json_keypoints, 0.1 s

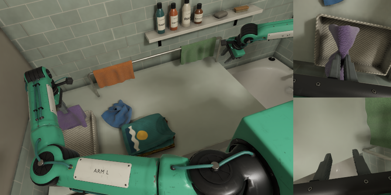R 688 -237 185, 43 9 -90, 90 -5 43, 44. L 610 675 233, -1 -1 -100, -100 1 1, 8. Base. Camera 4 368 820, 66 -10 -74, -29 -95 -13
{"right": {"points": [636.6, -248.3, 292.4, 658.9, -235.4, 170.9, 717.0, -238.7, 198.2]}, "left": {"points": [611.1, 676.0, 353.3, 596.4, 675.1, 233.4, 624.0, 674.9, 233.2]}, "base": [0.0, 0.0, 0.000]}

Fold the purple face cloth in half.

{"right": {"points": [636.4, -248.6, 292.5, 658.7, -235.4, 171.0, 716.8, -238.7, 198.4]}, "left": {"points": [611.0, 676.2, 353.3, 597.8, 675.3, 233.4, 622.6, 675.2, 233.2]}, "base": [0.1, -0.1, 0.000]}
